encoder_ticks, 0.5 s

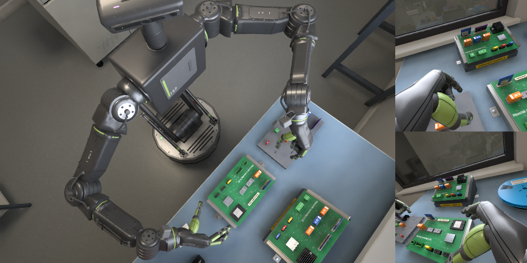R joints 27 69 -19 98 116 -49 21, 498 -282 104, -2 85 -53, 100 3 1, 96, tips 15 -12 123, 21 106 124, 4 106 125, -13 107 122, -28 104 102. L joints 90 40 -86 103 -115 59 -101, 549 63 89, -2 -43 -90, -100 -2 3, 30, tips 15 -16 125, 15 -78 126, 7 -44 74, -10 -40 66, -21 -39 59. Torso joints 337. Base. Camera 433 -226 842, -23 17 -96, 74 67 -6
2352,2829,1827,3164,3363,1487,2290,96,15,-12,123,21,106,124,4,106,125,-13,107,122,-28,104,102,3070,2508,1065,3219,743,2714,899,30,15,-16,125,15,-78,126,7,-44,74,-10,-40,66,-21,-39,59,337,0,0,2048

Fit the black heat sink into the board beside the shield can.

2353,2829,1827,3163,3363,1486,2290,96,15,-12,123,21,106,124,4,106,125,-13,107,122,-28,104,102,3019,2646,1075,3163,820,2608,697,31,15,-16,125,15,-78,126,7,-44,74,-11,-40,66,-21,-39,59,337,0,0,2048
